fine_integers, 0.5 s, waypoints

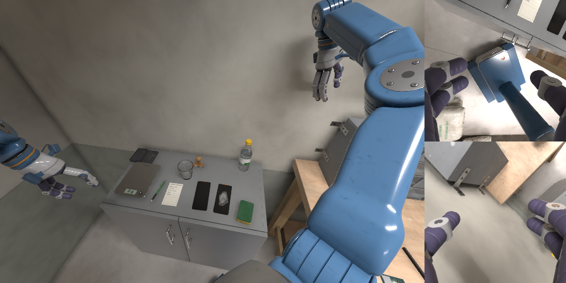R 354 -704 521, -29 -28 -92, -4 96 -28, 78, tips 0 -50 147, 12 45 147, -12 45 147. L 611 120 311, -9 -29 -95, -42 -86 30, 71, tips 0 49 146, 12 -39 147, -12 -39 147. Camera 150 -49 743, 62 -45 -65, -58 -82 1
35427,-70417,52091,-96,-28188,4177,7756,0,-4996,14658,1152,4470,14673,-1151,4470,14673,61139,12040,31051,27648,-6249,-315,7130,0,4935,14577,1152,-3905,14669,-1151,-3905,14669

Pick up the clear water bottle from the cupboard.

39597,-64778,48730,3496,-25445,6214,8704,0,-5296,14558,1152,5155,14697,-1152,5156,14697,59628,9165,31026,24606,-12194,658,4872,0,3752,14478,1152,-2880,14571,-1151,-2880,14571
